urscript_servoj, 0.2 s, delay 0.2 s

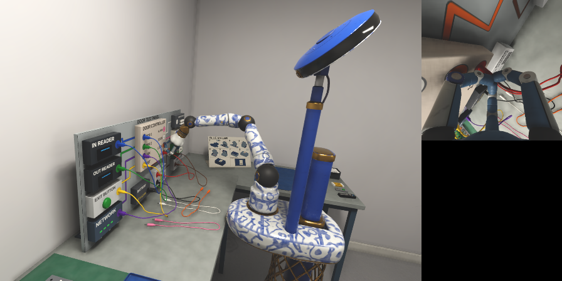R joints 66 50 77 87 121 -51 20, 651 -178 236, 53 -1 -84, -84 4 -54, 0, tips 0 -5 130, 9 4 135, -7 6 135. Torso joints 576. Base. Camera 137 1055 663, 19 -95 -24, -97 -22 8
servoj([1.1510, 0.8686, 1.3484, 1.5257, 2.1112, -0.8933, 0.3550])
rq_move(255)
set_thumb([0.000, -0.005, 0.130])
set_index([0.009, 0.004, 0.135])
set_middle([-0.007, 0.006, 0.135])
set_torso([0.576])
set_base([0.000, 0.000, 0.0000])

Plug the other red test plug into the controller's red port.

servoj([1.1326, 0.8806, 1.3418, 1.4965, 2.1075, -0.8957, 0.3429])
rq_move(229)
set_thumb([0.000, 0.005, 0.121])
set_index([-0.018, -0.011, 0.109])
set_middle([0.018, -0.010, 0.109])
set_base([0.000, 0.000, 0.0002])
